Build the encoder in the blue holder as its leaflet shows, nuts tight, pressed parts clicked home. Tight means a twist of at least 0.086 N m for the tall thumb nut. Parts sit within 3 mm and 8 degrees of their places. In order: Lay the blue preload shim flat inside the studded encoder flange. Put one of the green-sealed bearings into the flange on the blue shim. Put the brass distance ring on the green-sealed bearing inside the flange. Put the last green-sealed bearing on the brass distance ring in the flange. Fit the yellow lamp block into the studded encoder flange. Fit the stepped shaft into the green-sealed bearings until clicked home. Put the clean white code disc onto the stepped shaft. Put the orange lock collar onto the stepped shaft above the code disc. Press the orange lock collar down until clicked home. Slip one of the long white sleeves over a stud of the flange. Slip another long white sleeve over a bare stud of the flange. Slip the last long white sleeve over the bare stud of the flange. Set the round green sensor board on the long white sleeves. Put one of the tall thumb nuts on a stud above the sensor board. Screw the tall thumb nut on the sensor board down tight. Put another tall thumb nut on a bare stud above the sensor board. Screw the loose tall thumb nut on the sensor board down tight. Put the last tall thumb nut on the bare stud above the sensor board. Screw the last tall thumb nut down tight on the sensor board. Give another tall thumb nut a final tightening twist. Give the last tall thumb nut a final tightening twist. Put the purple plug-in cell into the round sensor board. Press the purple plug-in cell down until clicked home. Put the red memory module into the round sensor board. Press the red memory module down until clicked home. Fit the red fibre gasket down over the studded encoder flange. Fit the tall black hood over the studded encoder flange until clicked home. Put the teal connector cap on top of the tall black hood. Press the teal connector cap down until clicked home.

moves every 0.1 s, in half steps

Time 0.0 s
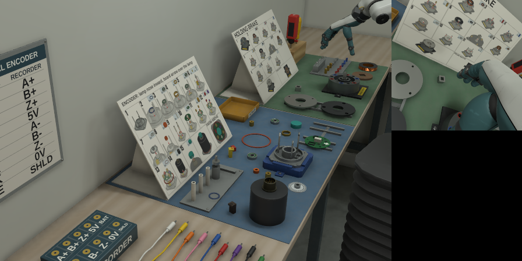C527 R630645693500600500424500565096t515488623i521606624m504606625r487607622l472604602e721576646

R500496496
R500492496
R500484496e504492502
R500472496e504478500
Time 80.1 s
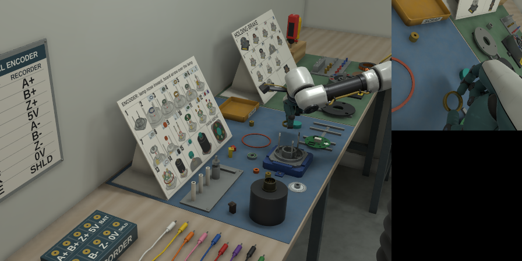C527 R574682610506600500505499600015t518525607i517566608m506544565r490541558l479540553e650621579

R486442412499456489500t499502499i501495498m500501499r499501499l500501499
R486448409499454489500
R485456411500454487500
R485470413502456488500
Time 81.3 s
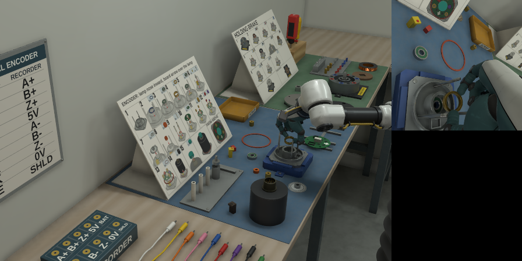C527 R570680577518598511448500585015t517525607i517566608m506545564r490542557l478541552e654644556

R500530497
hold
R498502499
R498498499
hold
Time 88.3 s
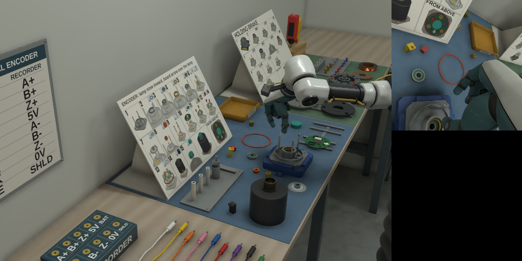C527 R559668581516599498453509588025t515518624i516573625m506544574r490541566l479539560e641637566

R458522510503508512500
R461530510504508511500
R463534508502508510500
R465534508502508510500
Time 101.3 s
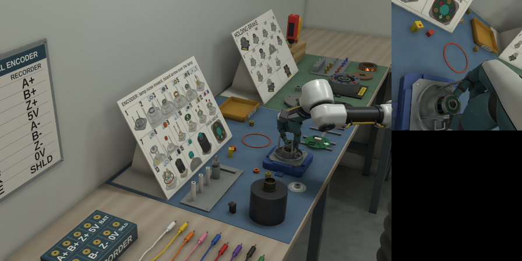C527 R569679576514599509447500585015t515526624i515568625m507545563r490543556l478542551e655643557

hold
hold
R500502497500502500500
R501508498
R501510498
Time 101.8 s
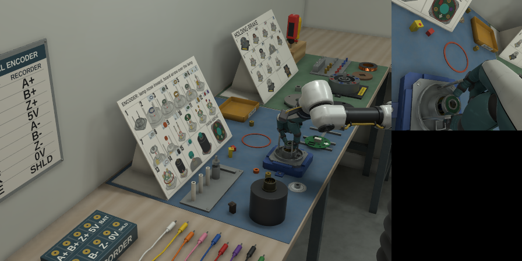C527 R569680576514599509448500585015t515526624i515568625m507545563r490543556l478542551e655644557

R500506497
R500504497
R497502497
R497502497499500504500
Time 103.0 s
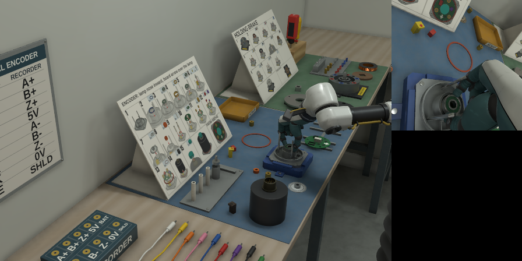C527 R569682576507600505448499585016t514526624i515568625m507545563r490543556l478542551e659640561

R498498499t500505499i500494499
Rt500500499i500501500
Rt500498500i500503500
Rt500497500i500504500
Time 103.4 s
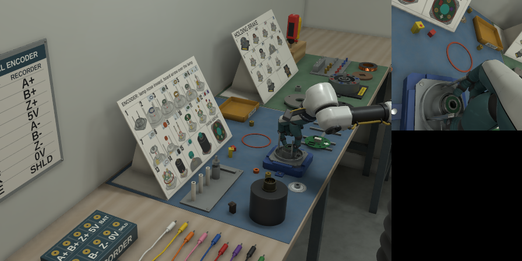C527 R569682576507600505448499585018t514524624i515569625m507545563r490543556l478542551e659640561

hold
Rt500498500m500499503r500498502l500499502
R500488497t501498500i500501500m500499507r500499504l500499503
R500470497i500501500m500498507r500497505l501498506
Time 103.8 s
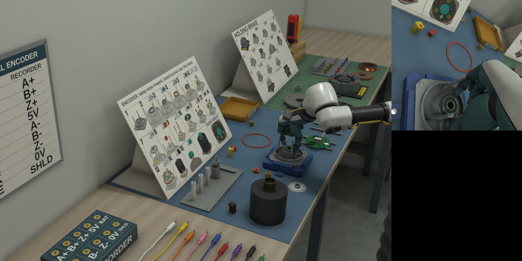C527 R569682576507600505448499585021t514522624i515572625m507544566r490541558l478541552e659639561

R497452497m499500506r500499506l501499504
R497438497m499500505
R493440502r500500504l500500502
R488454508
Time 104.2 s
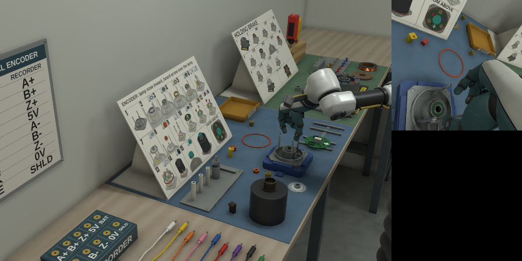C527 R569671577507600505448499585022t515521624i515573625m506543573r490540564l478540557e657630572

R471468523500498500500r500500502l500500502
R450480540499496502500
R427490559499490502500
R411500575499484502500l500499501
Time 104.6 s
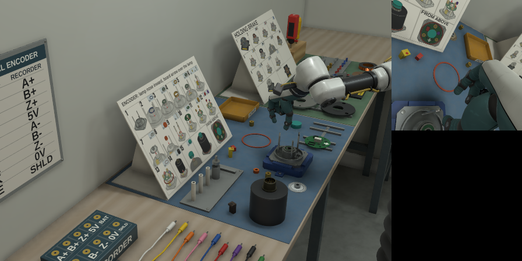C527 R559666585506600505445499584022t515521624i515573625m506543574r490540566l478540558e650622579

R402508583499476502500
R400514589497466503500
R409516581496452505500
R430516565497440507500l501500500
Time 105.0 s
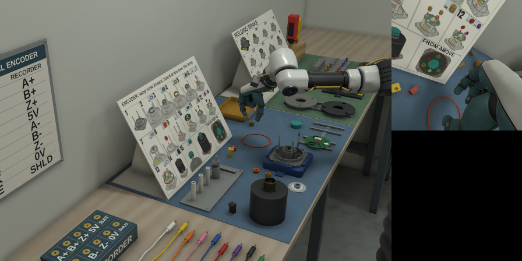C527 R539669603505600503427501568022t515521624i515573625m506543574r490540566l478539559e636626575

R448516548497432507500
R473514527495432506500
R490512512493432505500
R503512500492430504500
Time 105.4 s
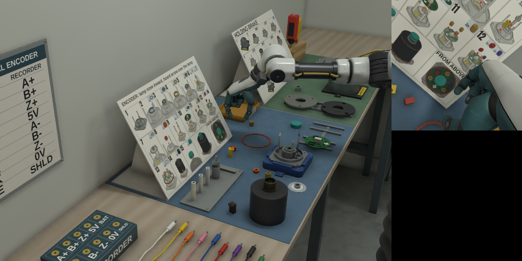C527 R532673610501600499404501527022t515521624i515573625m506543574r490540566l479539559e632621578

R513510490493430502500
R521508481493428502500
R534510471490422500500
R541508461488414498500
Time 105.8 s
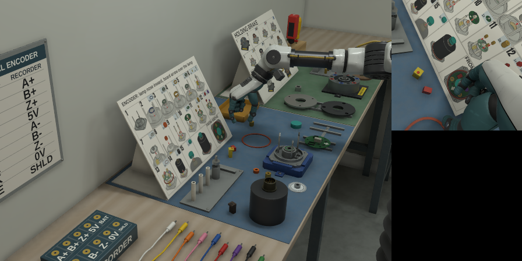C527 R536676607502600494403500475022t515521624i515573625m506543574r490540566l479539559e629616581

R550508450490410497500
R556508443491408495500
R560508441493414492500
R559506442495422491500
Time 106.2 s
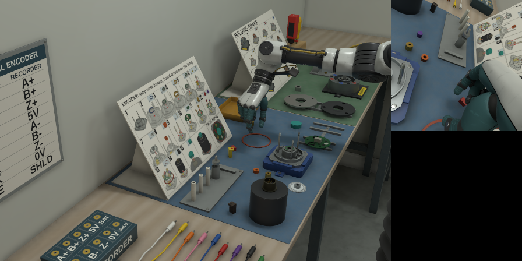C527 R547678597509599492436499423022t515521624i515573625m506543574r490540566l479539559e621617578

R550504453496440492500
R535502466497460495500
R521500481498478496500
hold
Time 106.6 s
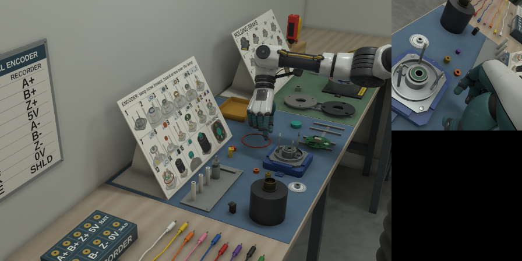C527 R555679590515599493464499407022t515521624i515573625m506543574r490540566l479539559e619620576

R504496495
hold
hold
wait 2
R505496497
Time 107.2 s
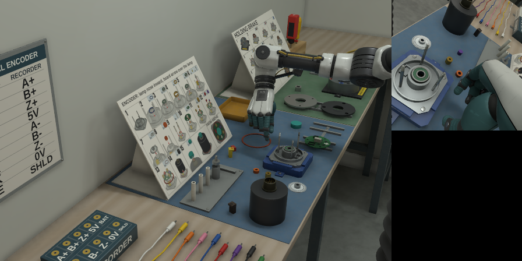C527 R555679590516599493464500407022t515521624i515573625m506543574r490540566l479539559e619620576

hold
hold
hold
B499499501
B497496505
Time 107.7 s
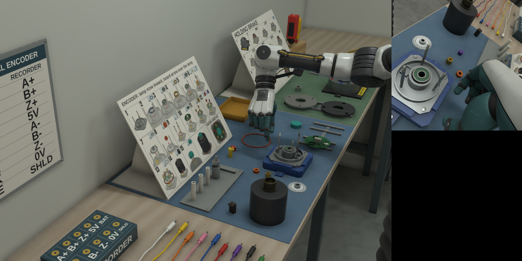C527 R555679590516599494464500407022t515521624i515573625m506543574r490540566l479539559e620620576

B495492512
B492487519
B488482524
B485478530
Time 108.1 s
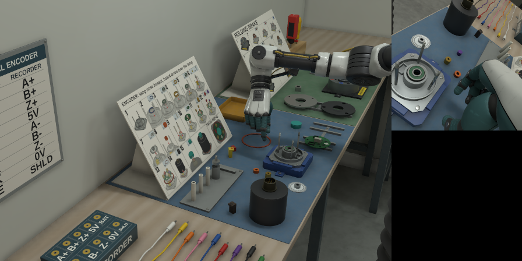C527 R552679590516599494469500405022t515521624i515573625m506543574r490540566l479539559e617620580

B483475535
B481471540
B480469543
B479467546
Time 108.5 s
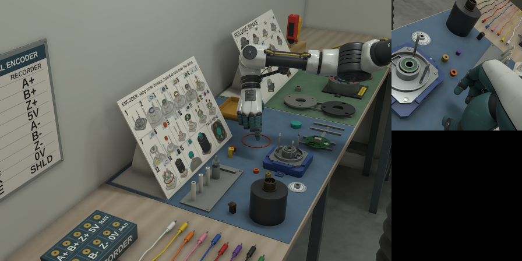C527 R547679591517599496478500402022t515521624i515573625m506543574r490540566l479539559e612620588

B479466547
B478465548
B478465548
B478466548
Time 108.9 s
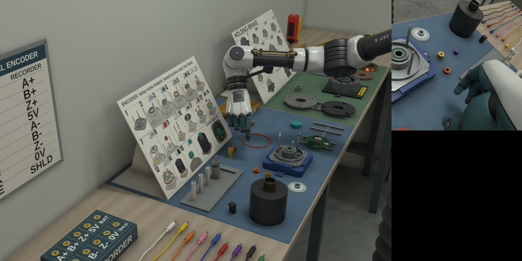C527 R537679590517599499494500400022t515521624i515573625m506543574r490540566l479539559e603620597

B479468545
B481470542
B483472538
B484475534
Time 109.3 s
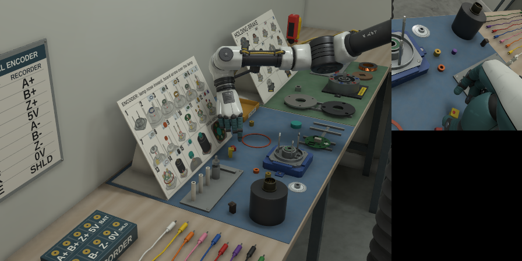C527 R530679589517599501507500400022t515521624i515573625m506543574r490540566l479539559e594620603

B486480529
B489484523
B493489516
B496493509
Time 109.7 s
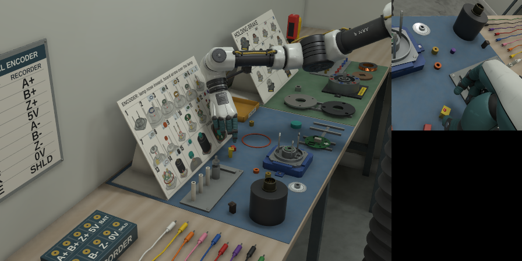C527 R526679588517599502514499401022t515521624i515573625m506543574r490540566l479539559e589620607

hold
hold
hold
hold
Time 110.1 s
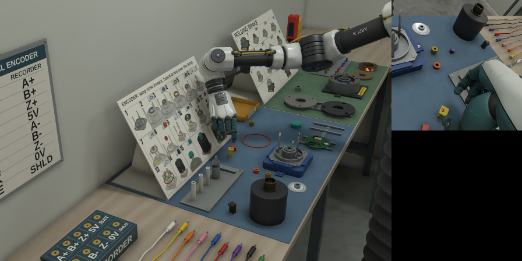C527 R526679587517599502515500401022t515521624i515573625m506543574r490540566l479539559e589620607

hold
R501506502t500501500i500499500
R498516501t500504500i500496500
R497520499t501517497i502484497m500500498r500500498l500500498
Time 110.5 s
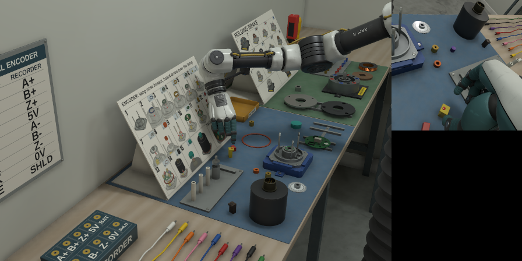C527 R525681588517599502515499401022t515521624i515573625m506543574r490540566l479539559e588621605

R499516496502498499500t500505499i500495499m500501500r499500500l500500501
R501510497t501518495i502483495m500500498r500500498l500500499
Rt499492502i498507502m500500502r500500501l500500501
Ri499508502r500500501
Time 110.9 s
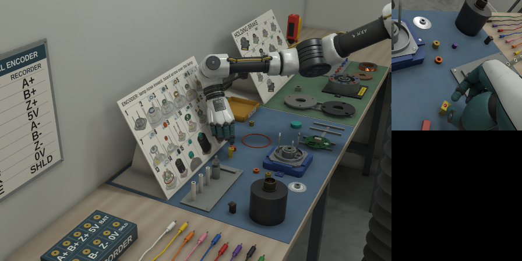C527 R525684587518598503515500401000t516536621i517559623m506543572r490540564l479539559e586622602

hold
hold
R503506497501502502500
R502518495
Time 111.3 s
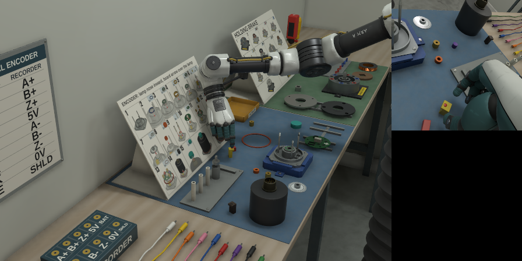C527 R524685587517598503515500401018t515524624i515570625m506543574r490540566l479539559e587622602

R504526494
R503524497
R504518499
R504510499
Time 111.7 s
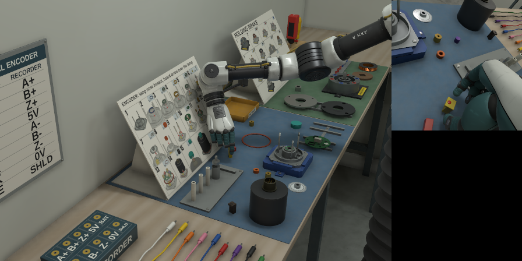C527 R525690587517598503515500401018t515524624i515570625m506543574r490540566l479539559e585624598

R504502499
R504498499
hold
hold
Rt501507500i500495500
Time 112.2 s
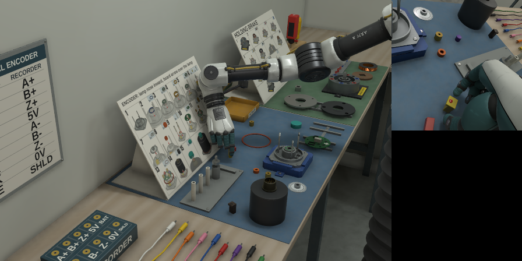C527 R524691587517599503515500401018t515524624i515570625m506543574r490540566l479539559e585624597

Rt500512500i500489500
Rt500511500i500489500
Rt500504499i500496499
Rt501508497i501492497m500500497r500500498l500500498
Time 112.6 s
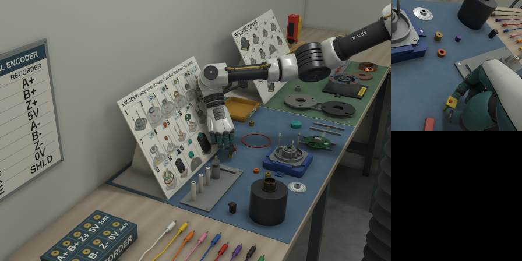C527 R524691587517599503515500401005t515533624i515561625m506543574r490540566l479539559e585624597

Rt501514495i502488495r500500497l501500497
Ri502488496m500500497
Rm500500497r500500497l501501497
R504492499500502500500t502513496m500500497r500500497
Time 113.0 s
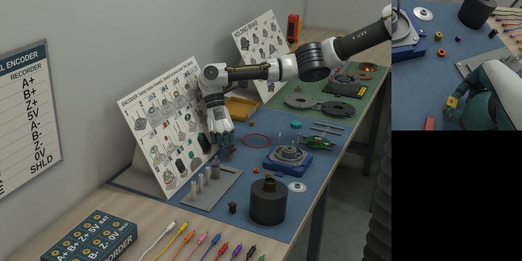C527 R524691587517599503514500401003t515534624i516560625m506544570r490540562l479540556e585624597

R501478497500504500500m500500497l500500498
R499462498498508501500m500500497r500500497l500500498
R486450497497528499500
R474450493497550497500m500500497r500501497l500501498
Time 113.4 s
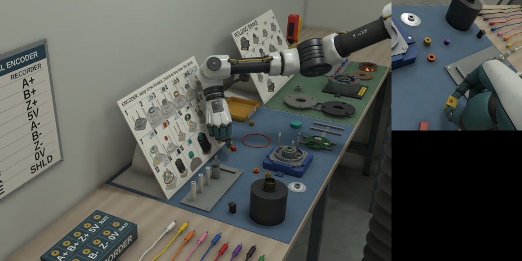C527 R522684586518598499501499400003t515535624i516560625m506544567r490540559l479540553e587622603

R461456488496574495500
R457464485493588494500m500500497l500501498
R461470483491592495500
R468472480490588497500t502512496m500501498r500501499l500501499
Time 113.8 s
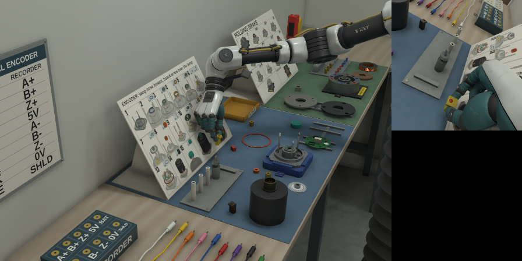C527 R513678583517597484443497418003t515535624i516561625m506544564r490541557l478541551e594617615

R478474478492578501500
R486478482494564500500
R491480482494558500500r499502499
R491482482494554502500
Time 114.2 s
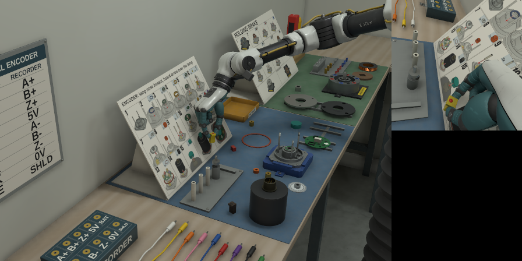C527 R510674579507596474413493452003t515535624i516561625m506545563r490543556l478542551e601609625

R494484481494548502500
R499484481494546502500
R501484480494546502500
R500484478496548501500
